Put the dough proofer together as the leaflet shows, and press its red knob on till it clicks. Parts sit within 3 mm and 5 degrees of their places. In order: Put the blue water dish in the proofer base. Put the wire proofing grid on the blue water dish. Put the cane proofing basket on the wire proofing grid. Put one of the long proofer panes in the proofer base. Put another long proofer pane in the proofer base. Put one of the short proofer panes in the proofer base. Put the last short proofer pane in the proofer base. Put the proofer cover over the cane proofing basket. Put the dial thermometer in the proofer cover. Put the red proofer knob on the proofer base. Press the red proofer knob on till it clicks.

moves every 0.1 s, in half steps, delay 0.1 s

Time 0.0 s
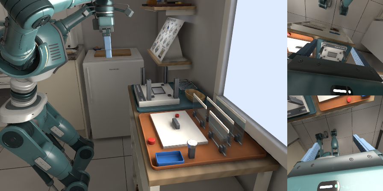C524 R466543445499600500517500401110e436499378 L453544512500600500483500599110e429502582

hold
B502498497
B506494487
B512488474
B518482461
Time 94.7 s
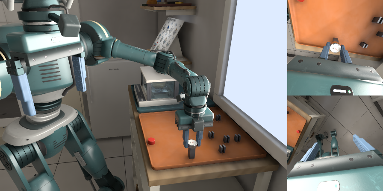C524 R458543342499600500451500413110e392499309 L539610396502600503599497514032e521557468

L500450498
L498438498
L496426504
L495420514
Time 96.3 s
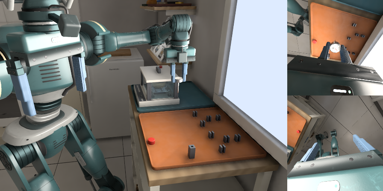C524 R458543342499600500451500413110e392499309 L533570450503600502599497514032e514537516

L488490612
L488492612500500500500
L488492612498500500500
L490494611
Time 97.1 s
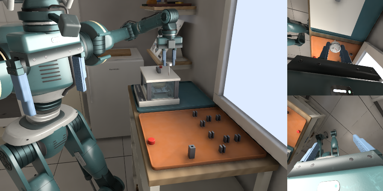C524 R458543342499600500451500413110e392499309 L528567497502600501599498514032e480535547

L490496611
L490496609e427478517
L488496610e429462511
L488496610500500500500e438466506
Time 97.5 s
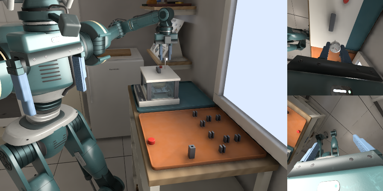C524 R458543342499600500451500413110e392499309 L526566520501600500599499514032e463532552

L488496610e450486505
L490500605e460484502
L490504591e472476499
L492506569e482480498
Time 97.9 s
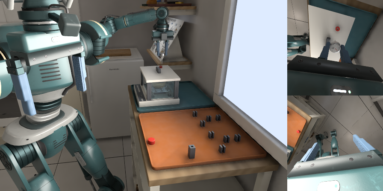C524 R458543342499600500451500413110e392499309 L524566543501600500599499514032e452527553

L496508541
L500510518
L501508506
hold
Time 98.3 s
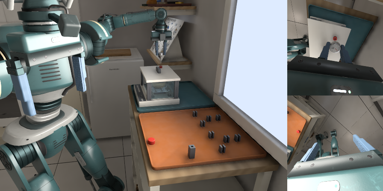C524 R458543342499600500451500413110e392499309 L523567550501600500599499514032e449525553

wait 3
L500502498
L500508498500498500500
L500510498
L500512498
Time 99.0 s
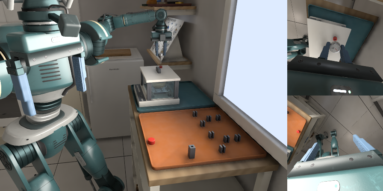C524 R458543342499600500451500413110e392499309 L523568550501600500599499514032e449525553

L500512498
L500512500
L500512500
L500510500
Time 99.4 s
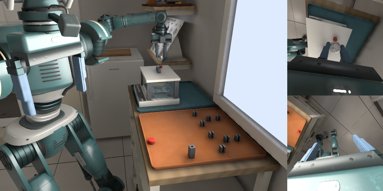C524 R458543342499600500451500413110e392499309 L523571550501600500599499515032e448525553

L500506500
hold
hold
L500512500
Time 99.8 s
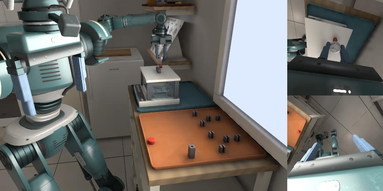C524 R458543342499600500451500413110e392499309 L524572550501600500599499515032e448525553

L500526500498500500500
L500540502
L498544502
L498536500
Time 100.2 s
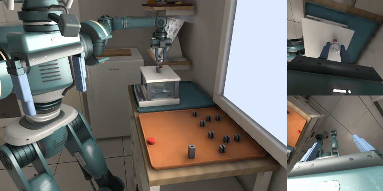C524 R458543342499600500451500413110e392499309 L524578550501600499599499515032e448525553

L500526500
L500518500
L500512500
L500506500
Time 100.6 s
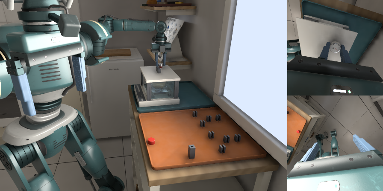C524 R458543342499600500451500413110e392499309 L523584550501600499599499515032e448526553

hold
hold
L500504500498500502516
hold
hold
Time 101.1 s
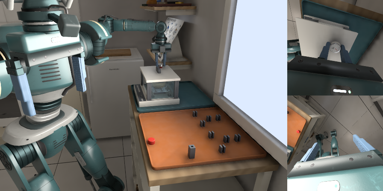C524 R458543342499600500451500413110e392499309 L523584550501600499599500515038e448526553

hold
hold
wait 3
L500482500
L500466498
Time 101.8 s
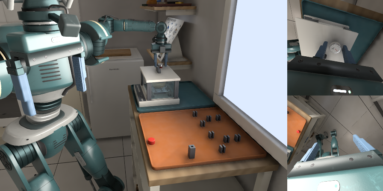C524 R458543342499600500451500413110e392499309 L523584550500600499599500515048e448526553

L497452484502506500500
L493450465502512500490
L488462433504522500500e498502500
L484480409504532500500
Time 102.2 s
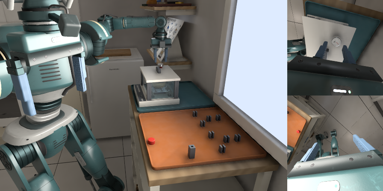C524 R458543342499600500451500413110e392499309 L523576547501600500599499511047e448525553

L482498395506538499500
L484510391506538501500
L488516387506538499500
L494516386504538500500
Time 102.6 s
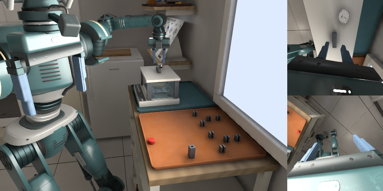C524 R458543342499600500451500413110e392499309 L519574526501600504599499486038e449525553

L504516389504538500500
L512516388506540497500
L520516388506540497500
L522516390504538498500
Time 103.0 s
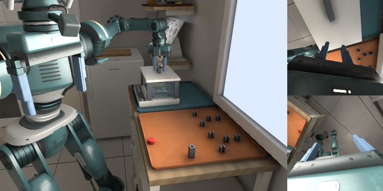C524 R458543342499600500451500413110e392499309 L519577503504600508591499459038e464527552

L518516388504536498500
L510514389504534496500
L502512387504532496500
L494514388502532498500
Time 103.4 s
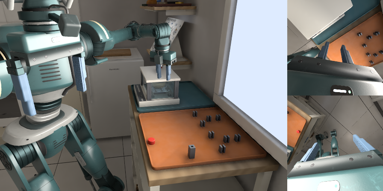C524 R458543342499600500451500413110e392499309 L523580480509599510577499437038e488535542

L484514389502532498500e591540415
L476514390502532496500e582530408
L466512393503534494500e575524401
L458514395501536494500e565510396
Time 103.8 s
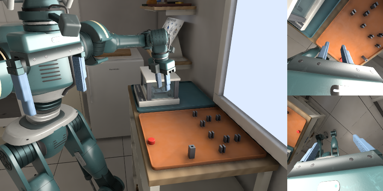C524 R458543342499600500451500413110e392499309 L520583456514599509561499420038e508544525

L450514398502536496500e557490398
L445518403502536496500e548472391
L445530409502534496500e538468390
L452546414502534496500e529492399
